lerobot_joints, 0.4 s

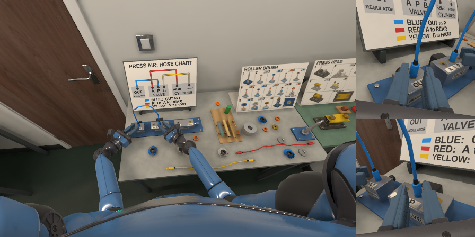R joints -22 -4 87 81 -16 96, 551 43 74, 77 61 -17, 62 -79 0, 23. L joints 23 -3 85 84 -62 86, 551 202 74, 76 -63 -16, -64 -77 0, 24. Torso joints 691. Base. Camera 102 -7 804, 55 -6 -83, -10 -99 0
{"right_j1.pos": -22.4, "right_j2.pos": -4.0, "right_j3.pos": 86.5, "right_j4.pos": 81.2, "right_j5.pos": -15.7, "right_j6.pos": 96.3, "right_grip.pos": 25, "left_j1.pos": 22.9, "left_j2.pos": -3.2, "left_j3.pos": 85.5, "left_j4.pos": 83.6, "left_j5.pos": -62.1, "left_j6.pos": 86.2, "left_grip.pos": 25, "t1.pos": 690.7, "forward.pos": 0.0, "left.pos": 0.0, "turn_left.pos": 0.0}

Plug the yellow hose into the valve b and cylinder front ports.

{"right_j1.pos": -23.4, "right_j2.pos": -8.8, "right_j3.pos": 92.9, "right_j4.pos": 75.4, "right_j5.pos": -15.1, "right_j6.pos": 102.5, "right_grip.pos": 25, "left_j1.pos": 26.3, "left_j2.pos": -7.1, "left_j3.pos": 90.9, "left_j4.pos": 82.6, "left_j5.pos": -65.6, "left_j6.pos": 87.4, "left_grip.pos": 25, "t1.pos": 690.7, "forward.pos": 0.0, "left.pos": 0.0, "turn_left.pos": 0.0}
